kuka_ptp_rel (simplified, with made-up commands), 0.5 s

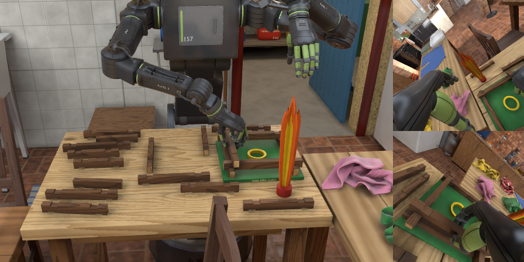R joints 75 15 -94 80 99 -48 -34, 452 77 68, -4 0 -100, -1 100 0, 18, tips 15 30 124, 23 63 125, 7 63 125, -10 42 56, -22 42 51. L joints 72 57 -42 121 66 -102 50, 455 259 325, 0 0 -100, -100 -2 0, 96, tips 15 12 123, 21 -106 124, 4 -106 125, -13 -107 122, -28 -104 102. Torso joints 444. Base. Camera 1632 -93 733, -89 4 -46, 5 100 -1

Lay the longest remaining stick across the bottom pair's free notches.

R: PTP_REL {A1 2.10, A2 1.61, A3 2.46, A4 2.07, A5 2.77, A6 -4.53, A7 -2.95}
R: GRIP(26.0)
R: SET_thumb({thumb_x -0.1, thumb_y -1.0, thumb_z 0.0})
R: SET_middle({middle_x 0.0, middle_y 1.7, middle_z 0.0})
R: SET_ring({ring_x 0.1, ring_y -2.3, ring_z 8.6})
R: SET_little({little_x 0.5, little_y -2.0, little_z 6.3})
L: PTP_REL {A1 0.03, A2 -0.03, A3 -0.01, A4 0.04, A5 0.00, A6 -0.05, A7 0.04}
